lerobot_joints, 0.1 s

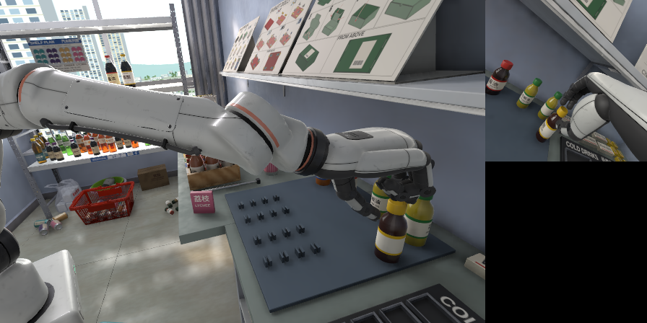R joints 48 27 76 50 25 -69, 691 -543 978, 43 -23 -87, 77 -41 49, 40, tips 21 35 176, 34 97 178, 9 97 178, -14 57 93, -30 56 84. Torso joints 305. Base. Camera 291 -667 1219, 55 74 -39, 78 -63 -8
{"j1.pos": 47.7, "j2.pos": 26.9, "j3.pos": 75.7, "j4.pos": 50.4, "j5.pos": 24.9, "j6.pos": -69.0, "grip.pos": 30, "thumb_x.pos": 21.1, "thumb_y.pos": 35.3, "thumb_z.pos": 176.3, "index_x.pos": 33.7, "index_y.pos": 96.7, "index_z.pos": 178.0, "middle_x.pos": 8.6, "middle_y.pos": 97.2, "middle_z.pos": 177.7, "ring_x.pos": -13.8, "ring_y.pos": 57.5, "ring_z.pos": 93.2, "little_x.pos": -30.4, "little_y.pos": 55.6, "little_z.pos": 84.1, "t1.pos": 305.4, "forward.pos": 0.0, "left.pos": 0.0, "turn_left.pos": 0.0}

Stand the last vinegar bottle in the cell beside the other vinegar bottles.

{"j1.pos": 47.3, "j2.pos": 29.3, "j3.pos": 73.1, "j4.pos": 50.8, "j5.pos": 24.2, "j6.pos": -68.8, "grip.pos": 30, "thumb_x.pos": 21.0, "thumb_y.pos": 35.4, "thumb_z.pos": 176.3, "index_x.pos": 33.7, "index_y.pos": 96.7, "index_z.pos": 178.0, "middle_x.pos": 8.5, "middle_y.pos": 97.2, "middle_z.pos": 177.7, "ring_x.pos": -13.8, "ring_y.pos": 57.5, "ring_z.pos": 93.0, "little_x.pos": -30.3, "little_y.pos": 55.5, "little_z.pos": 83.4, "t1.pos": 305.4, "forward.pos": 0.0, "left.pos": 0.0, "turn_left.pos": 0.0}
